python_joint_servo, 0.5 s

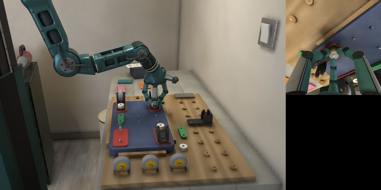R joints -21 8 93 8 -62 168, 464 163 876, 0 0 -100, -85 -53 0, 19, tips 0 -16 150, 16 9 151, -15 9 151. Torso joints 788. Base. Camera 497 -789 1323, -8 91 -40, 100 8 -1
arm.servo_j([-0.371, 0.145, 1.623, 0.135, -1.084, 2.931])
arm.gripper.move(0.019)
arm.move_thumb(0.000, -0.016, 0.150)
arm.move_index(0.016, 0.009, 0.151)
arm.move_middle(-0.015, 0.009, 0.151)
torso.move(0.788)
base.move(0.000, 0.000, 0.000)

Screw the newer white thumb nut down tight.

arm.servo_j([-0.370, 0.145, 1.626, 0.132, -1.088, 2.935])
arm.gripper.move(0.026)
arm.move_thumb(0.000, -0.021, 0.151)
arm.move_index(0.020, 0.011, 0.152)
arm.move_middle(-0.019, 0.011, 0.152)
